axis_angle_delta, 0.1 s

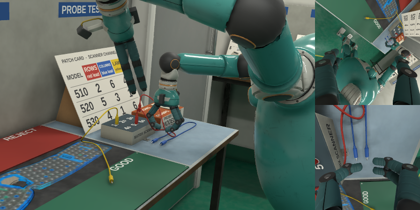R 506 -34 54, -2 5 -100, -99 -16 2, 21, tips 0 -19 129, 12 18 131, -12 19 130. L 307 421 365, 10 -56 -82, 71 -54 45, 126, tips 0 75 145, 12 -74 147, -12 -74 147. Base. Camera -291 1177 542, 55 -79 -27, -81 -58 8

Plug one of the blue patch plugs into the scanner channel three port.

right position: 0.0 -0.6 -1.1; rotation: 0.14 -0.98 -0.17 3.0; gripper: 2.1; thumb: 0.0 0.0 0.0; index: 0.0 0.0 0.0; middle: 0.0 0.0 0.0
left position: 0.0 0.0 0.0
base: 0.0 0.0 0.0
